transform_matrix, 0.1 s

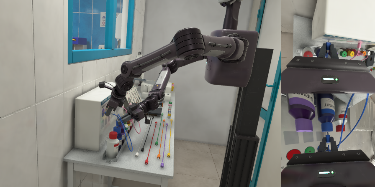R 565 196 158, 72 55 -42, -61 79 -1, 14. L 620 214 207, 42 -34 -84, -2 -93 37, 14. Base. Camera 330 1217 555, 13 -97 -22, -99 -15 8
right matrix: -0.330 -0.613 0.718 0.565 -0.264 0.790 0.553 0.196 -0.906 -0.008 -0.422 0.158; gripper: 0.014
left matrix: 0.907 -0.016 0.421 0.620 0.142 -0.928 -0.343 0.214 0.396 0.371 -0.840 0.207; gripper: 0.014
base: 0.000 0.000 0.000

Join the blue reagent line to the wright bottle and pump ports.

right matrix: -0.329 -0.612 0.719 0.565 -0.264 0.790 0.552 0.195 -0.907 -0.008 -0.422 0.151; gripper: 0.000
left matrix: 0.907 -0.016 0.421 0.625 0.142 -0.929 -0.343 0.214 0.397 0.371 -0.840 0.208; gripper: 0.000
